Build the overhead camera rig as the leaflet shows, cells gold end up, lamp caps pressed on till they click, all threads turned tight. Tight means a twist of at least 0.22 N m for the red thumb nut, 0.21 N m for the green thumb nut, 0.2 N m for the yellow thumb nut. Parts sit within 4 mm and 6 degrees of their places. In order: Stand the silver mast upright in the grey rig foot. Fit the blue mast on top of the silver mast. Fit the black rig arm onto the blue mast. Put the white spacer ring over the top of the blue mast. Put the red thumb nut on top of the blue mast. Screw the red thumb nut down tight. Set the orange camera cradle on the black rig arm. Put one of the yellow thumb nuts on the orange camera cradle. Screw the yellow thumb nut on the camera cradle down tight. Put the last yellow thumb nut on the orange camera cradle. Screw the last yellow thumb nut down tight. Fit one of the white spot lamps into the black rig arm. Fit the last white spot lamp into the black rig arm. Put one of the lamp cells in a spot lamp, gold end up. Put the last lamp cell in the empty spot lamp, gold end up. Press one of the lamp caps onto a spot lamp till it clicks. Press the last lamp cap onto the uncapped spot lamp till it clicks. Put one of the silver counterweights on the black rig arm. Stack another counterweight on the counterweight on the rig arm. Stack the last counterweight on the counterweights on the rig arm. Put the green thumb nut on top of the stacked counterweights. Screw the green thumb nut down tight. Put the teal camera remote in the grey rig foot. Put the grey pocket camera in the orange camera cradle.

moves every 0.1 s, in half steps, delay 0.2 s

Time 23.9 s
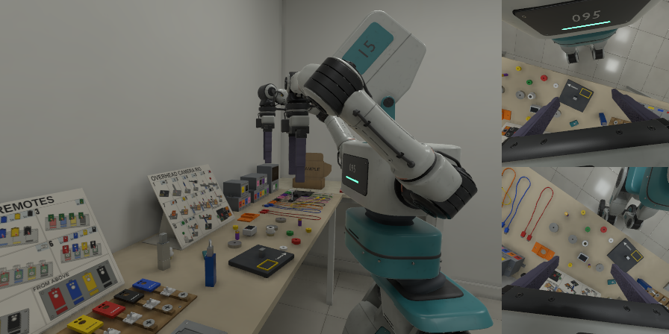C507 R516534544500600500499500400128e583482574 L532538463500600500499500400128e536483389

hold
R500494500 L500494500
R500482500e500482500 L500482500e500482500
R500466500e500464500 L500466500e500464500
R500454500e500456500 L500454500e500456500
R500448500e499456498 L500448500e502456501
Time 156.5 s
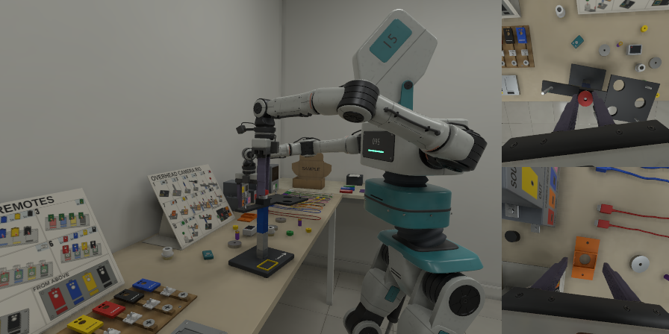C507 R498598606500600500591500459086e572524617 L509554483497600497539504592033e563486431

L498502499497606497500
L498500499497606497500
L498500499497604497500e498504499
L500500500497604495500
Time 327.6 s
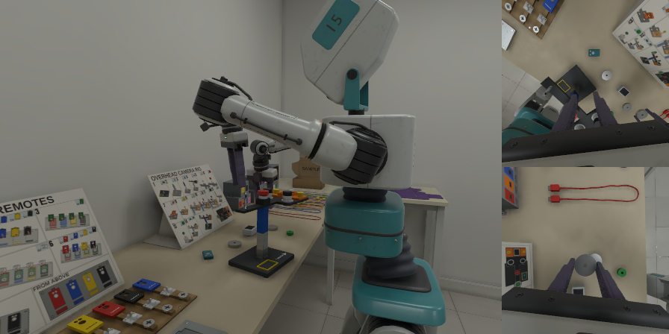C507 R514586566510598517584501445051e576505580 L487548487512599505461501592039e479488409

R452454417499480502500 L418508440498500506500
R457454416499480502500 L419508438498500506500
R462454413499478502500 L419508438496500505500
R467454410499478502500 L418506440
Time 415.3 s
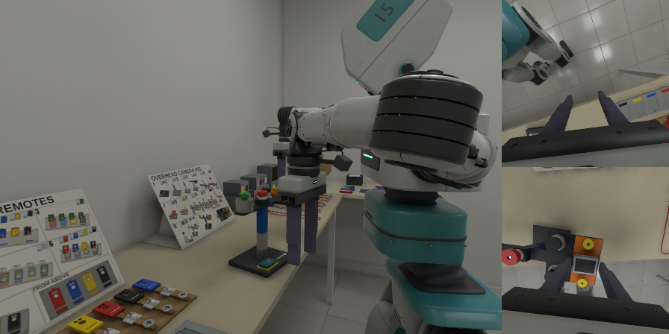C507 R532557515500600500559500581066e585489568 L525569398500600500441500420063e540502324

R498436499e505470489
R499410498
R501400498
R500406500
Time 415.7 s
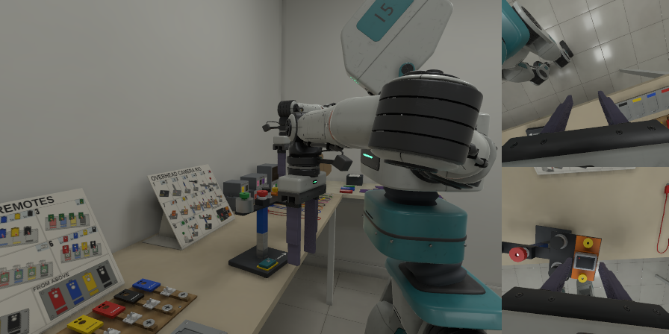C507 R532549515500600500559500581066e585486567 L525569398500600500441500420063e540502324

R500430500
R500458500
R500482500
R500494500
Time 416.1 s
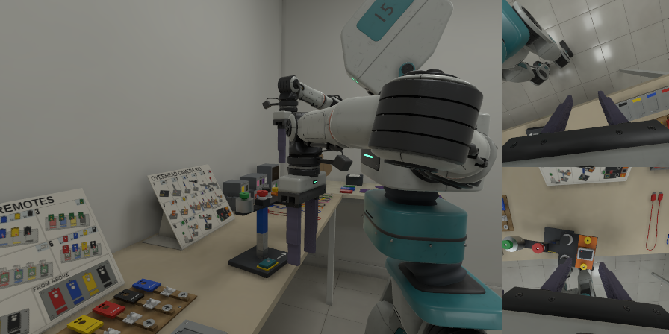C507 R532530514500600500559500581066e586479564 L525569398500600500441500420063e540502324

hold
hold
hold
hold
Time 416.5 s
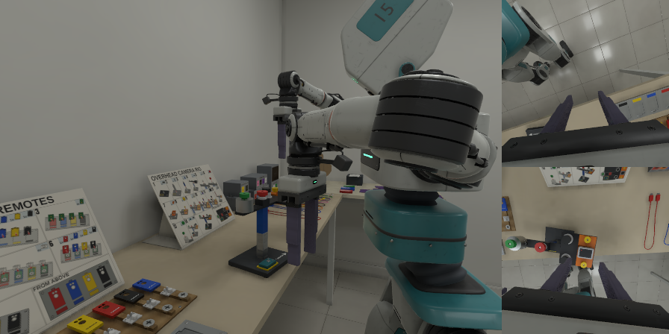C507 R532527514500600500559500581066e586478564 L525569398500600500441500420063e540502324

hold
hold
hold
hold
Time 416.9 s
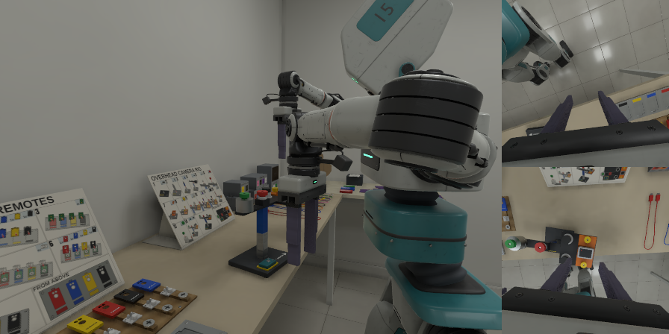C507 R532527514500600500559500581066e586478564 L525569398500600500441500420063e540502324

hold
hold
hold
hold
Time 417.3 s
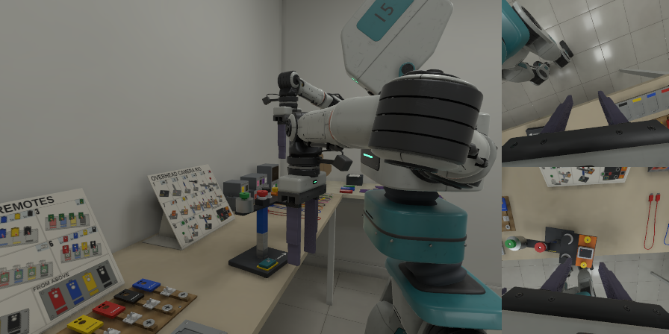C507 R532527514500600500559500581066e586478564 L525569398500600500441500420063e540502324

done
